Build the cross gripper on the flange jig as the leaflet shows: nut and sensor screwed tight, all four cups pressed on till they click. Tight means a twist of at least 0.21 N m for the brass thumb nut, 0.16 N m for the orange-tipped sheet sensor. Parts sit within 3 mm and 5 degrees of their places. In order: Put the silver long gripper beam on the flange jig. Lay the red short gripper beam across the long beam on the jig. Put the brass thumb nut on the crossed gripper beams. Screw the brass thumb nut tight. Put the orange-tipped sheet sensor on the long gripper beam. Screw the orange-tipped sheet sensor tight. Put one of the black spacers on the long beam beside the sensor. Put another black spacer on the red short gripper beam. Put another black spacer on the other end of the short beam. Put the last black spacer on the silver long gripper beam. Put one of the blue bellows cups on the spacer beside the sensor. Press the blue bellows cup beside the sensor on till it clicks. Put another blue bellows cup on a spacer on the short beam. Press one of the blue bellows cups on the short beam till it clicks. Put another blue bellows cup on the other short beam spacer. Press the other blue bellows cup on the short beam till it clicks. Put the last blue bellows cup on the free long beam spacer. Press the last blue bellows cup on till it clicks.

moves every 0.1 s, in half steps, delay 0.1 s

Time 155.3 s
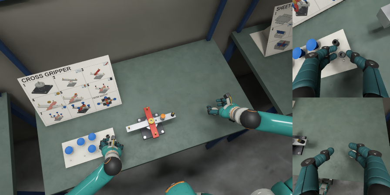C566 R586738341474579555590500543037t500473646i512526646m488526647e665666278 L462769306482579558597525495020t500520645i512483646m488483647e419733220

L500506500t500496500i500505500m500506500
Lt500496500i500505500m500506500
Lt500501500i500505500m500501499
Li500505500m500500499
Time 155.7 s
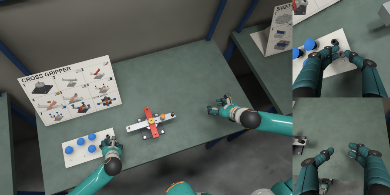C566 R586738341474579556590500543037t500473646i512526646m488526647e665666278 L462770306482579558597525495011t500517646i512489647m488487648e420734219

Li500505500
Li500505500
L500496500t500499500i500501500m500501500
L500478500t500496499i500502499m500504499
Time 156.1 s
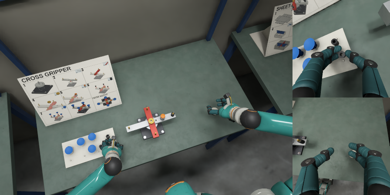C566 R586738342474579555590500543037t500473646i512526646m488526647e665666278 L462770306482579558597525495011t500518645i512494647m488487647e420734219

L503456504t500492498i500503498m500507498
L512442520500504500500t500491497i500505497m500507497
L524434537498508499500
L542432540498512499500i500503499m500508497
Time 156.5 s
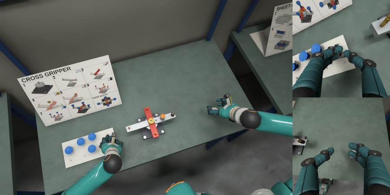C566 R586738341474579556590500543037t500473646i512526646m488526647e665666278 L463760309483579558596525493006t500515645i512497645m488488646e419730223

L555432538500514500500
L561438543500516500500m500509497
L564446554500518500500e540484575
L569468563500518500500e548494572
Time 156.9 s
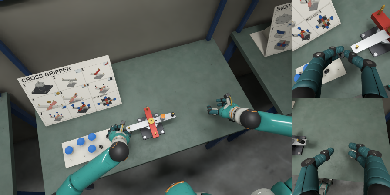C566 R586738341474579556590499543037t500473646i512526646m488526647e665666278 L476746318490580560595525482004t500514645i512499644m488487646e424725238

L574488566500518500500
L576498567502516501500
L576500567503516499500
L574500566501516498500
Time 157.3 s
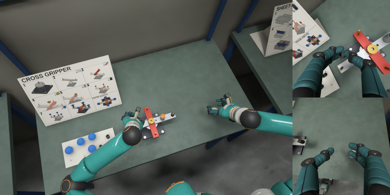C566 R586738342474579555590499543037t500473646i512526646m488526647e665666278 L492743333497580560592526470004t500515645i512499644m488487646e436723254

L566498559501516498500
L552498547503512499500
L535502532502508501500
L519502516
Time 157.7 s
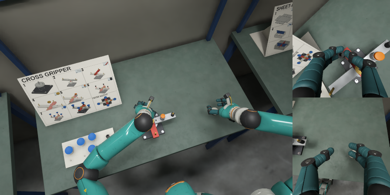C566 R586738342474579555590500543037t500473646i512526646m488526647e665666278 L506743344504580560588525461004t500515645i512499644m488487646e447721264

hold
hold
hold
L500502500
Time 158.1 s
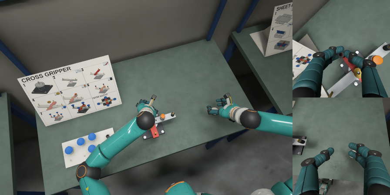C566 R586738341474579555590500543037t500473646i512526646m488526647e665666278 L507743346504579561588526460004t500515645i512499644m488487646e449720265

hold
hold
hold
L502506501503500499500
L504510500
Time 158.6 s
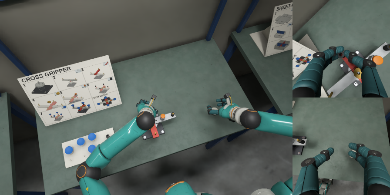C566 R586738342474579555590500543037t500473646i512526646m488526647e665666278 L507743346504579561588526460004t500515645i512499644m488487646e449721265

L503510499503500499500
L502508501
L499510502e502514496
L500512500
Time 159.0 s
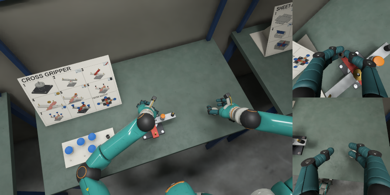C566 R586738342474579555590500543037t500473646i512526646m488526647e665666278 L508746346505578562588526461004t500514645i512499644m488487646e449723265

hold
hold
L498508499
hold
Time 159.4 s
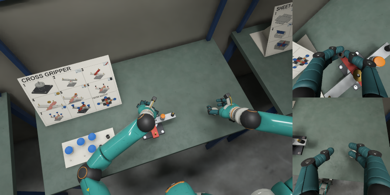C566 R586738341474579555590500543037t500473646i512526646m488526647e665666278 L508746346505578563588526461004t500514644i512499644m488487646e450724264

L498506499
L498498499
L500484500
L500484500
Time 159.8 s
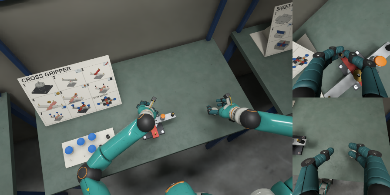C566 R586738342474579555590500543037t500473646i512526646m488526647e665666278 L507746346505578562588526461004t500514644i512499644m488487647e449723265

L500494500
hold
hold
hold
L500498500
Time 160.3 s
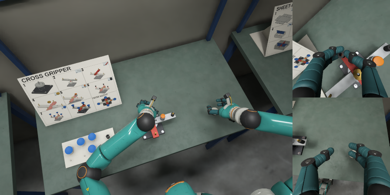C566 R586738342474579555590500543037t500473646i512526646m488526647e665666278 L507744346505578562588526461004t500514644i512499644m488487647e450723265

hold
L500500500
Lt500495499m500510496
hold
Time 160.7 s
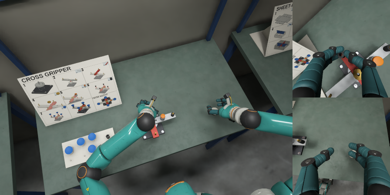C566 R586738342474579555590500543037t500473646i512526646m488526647e665666278 L508744346505578562588526461004t500514644i512499644m488487647e450723265

hold
L500502500498500504500
L500506500498500508500
L502506501499500506500
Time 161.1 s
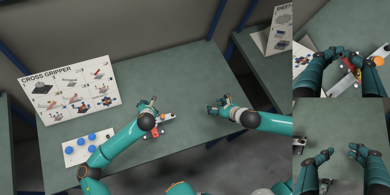C566 R586738342474579556590500543037t500473646i512526646m488526647e665666278 L507745346502579562587528461004t500515645i512499644m488488646e450722265

L502508501
L500510500
L498512499
L500508500
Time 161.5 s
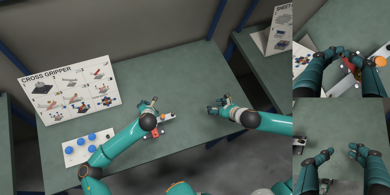C566 R586738342474579555590500543037t500473646i512526646m488526647e665666278 L508747346502579561587529461004t500515645i512499644m488488646e451722266

hold
hold
hold
L500512500
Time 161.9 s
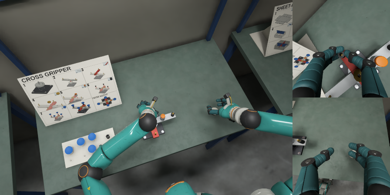C566 R586738342474579555590500543037t500473646i512526646m488526647e665666278 L508747346502579562587529461004t500515645i512499644m488488646e451723265

L500524500
L500528500
L500524500
L500514500
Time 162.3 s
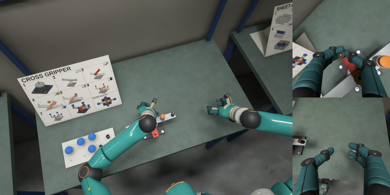C566 R586738342474579555590500543037t500473646i512526646m488526647e665666278 L507752346502579561587529461004t500515645i512499644m488488646e450725264

hold
hold
L500502500t500497499m500505499
Lt500501500m500501500
Lt500502500i500498500m500499500
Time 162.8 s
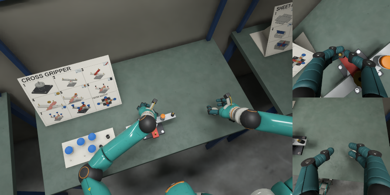C566 R586738342474579556590500543037t500473646i512526646m488526647e665666278 L507753346502579562587529461004t500515645i512499644m488488646e450726264

L500502500t500503500i500497500m500497499
Lt500504500i500495500m500496499
Lt500507500i500486501m500493500
Lt500504500i500481502
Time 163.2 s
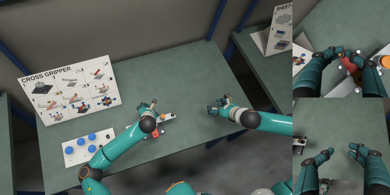C566 R586738342474579555590500543037t500473646i512526646m488526647e665666278 L508753346502579561587529461010t500518645i512497644m488485646e450726264

Li500485502
Li500492502m500499500
hold
hold
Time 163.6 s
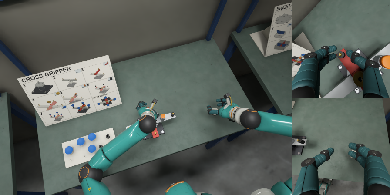C566 R586738342474579555590500543037t500473646i512526646m488526647e665666278 L507753346502579561587529461025t500522645i512479646m488480646e450726264

hold
L500480500t500503500i500497500m500497500
L496460498
L480456487500496500500
L458466473500490500500t500501500
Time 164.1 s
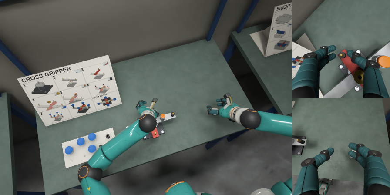C566 R586738342474579556590500543037t500473646i512526646m488526647e665666278 L507749346502579562587529461029t500524645i512478647m488478646e450723265

L436482462500486500500e456502468
L423498453498484499500e447512454
L419506449499482497500
L419506449501482498500
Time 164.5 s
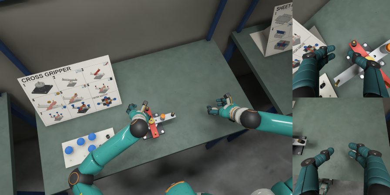C566 R586738342474579555590500543037t500473646i512526646m488526647e665666278 L492744336495579561591528471031t500525645i512477647m488477646e437723255

L418508450500482500500
L419514451498482499500
L423530453499482497500
L428544456499482497500
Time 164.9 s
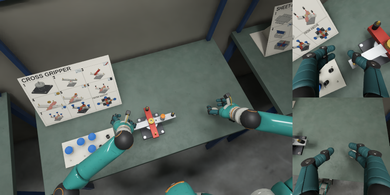C566 R586738342474579555590500543037t500473646i512526646m488526647e665666278 L476746327489579561594527482031t500525645i512477647m488477646e428724245

L434552459500482500500e471524435
L441554462500484500500e478524439
L456544472500488500500
L471528482500492500500
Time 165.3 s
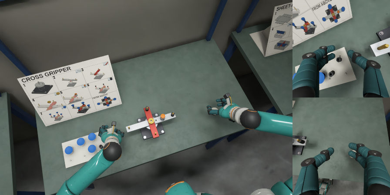C566 R586738341474579555590500543037t500473646i512526646m488526647e665666278 L460758317481579559596526495031t500525645i512477647m488477646e421729228

L485516490
L495506497500498500500
hold
L500500500
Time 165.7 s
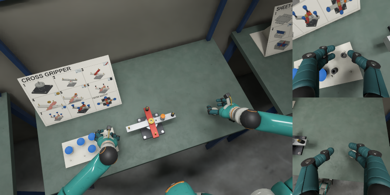C566 R586738342474579556590500543037t500473646i512526646m488526647e665666278 L457761315480579558597526498031t500525645i512477647m488477646e420729226

hold
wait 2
L498522499t500495500i500505500m500505500
L498542499
L498544499t500495500i500505500
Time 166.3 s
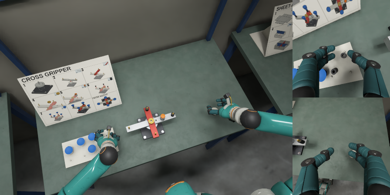C566 R586738342474579555590500543037t500473646i512526646m488526647e665666278 L457764315480579558597526498027t500523645i512478647m488479647e420731224

L498532499t500495500i500505500m500505500
L500522500t500495500i500505500m500505500
L502512501t500495500i500505500m500505500
L500504500t500495500i500505500m500505500
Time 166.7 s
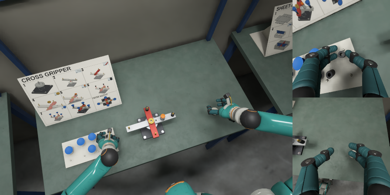C566 R586738341474579555590500543037t500473646i512526646m488526647e665666278 L456771315480579558597526498015t500517645i512484647m488484647e421734223

L500502500t500495500i500505500m500505500
L500502500t500501500i500505500m500500499
Lt500501500i500505500
Li500505500m500500499
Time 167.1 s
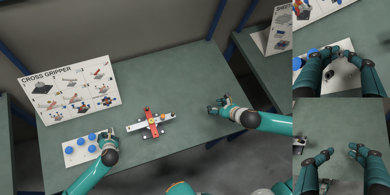C566 R586738341474579556590500543037t500473646i512526646m488526647e665666278 L457771315480579558597526498010t500514646i512489647m488485647e421734223

Li500505500
L500498500t500498499i500501499m500501500
L500480500t500495498i500502498m500504499
L506456501500502500500t500491497i500504497m500506498
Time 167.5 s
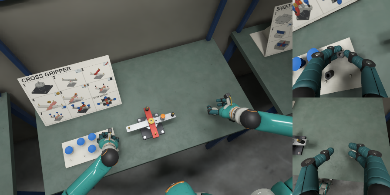C566 R586738342474579555590500543037t500473646i512526646m488526647e665666278 L457771315480579558597526498009t500515646i512493647m488484647e421734223

L527440500500508500500t500493497
L550436499500516500500t500497499i500501500m500504499
L564432499500520500500t500499500i500499501
L570430500498522499500m500505498
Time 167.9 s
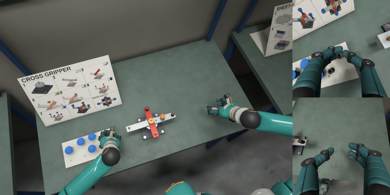C566 R586738341474579556590500543037t500473646i512526646m488526647e665666278 L464758315485579560596526490004t500511644i512496645m488484647e421728230

L576434501498524499500
L580442501500524500500m500505499
L589464503500524500500m500504499e534496556
L595484504500524500500e543508556
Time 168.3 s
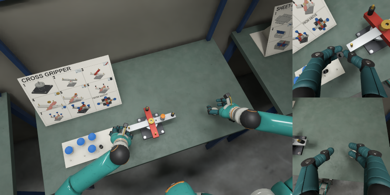C566 R586738342474579555590500543037t500473646i512526646m488526647e665666278 L482744315495579561593526474006t500513645i512495646m488485646e426724242

L599496500500524500500
L601500496501522498500
L598498495501522498500
L589498494500522500500
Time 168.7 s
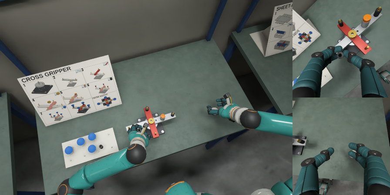C566 R586738342474579555590500543037t500473646i512526646m488526647e665666278 L501743315505579561588526459006t500513645i512495646m488485647e434725251

L568500495500516500500
L547502497498510499500
L523500499498506499500
L507502499
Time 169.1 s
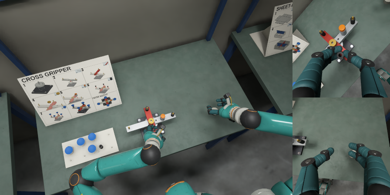C566 R586738342474579555590500543037t500473646i512526646m488526647e665666278 L517743314512579560582526449006t500513645i512495646m488485647e443725259

hold
L500502500
hold
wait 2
L500510500503500504500
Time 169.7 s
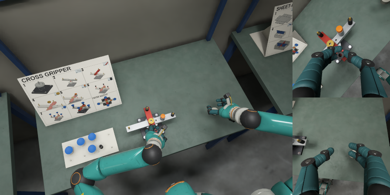C566 R586738342474579555590500543037t500473646i512526646m488526647e665666278 L518743313513579560581526448006t500513645i512495646m488485647e443725259

L500518500505500507500
L500516500
L500510500
L499510502502500501500
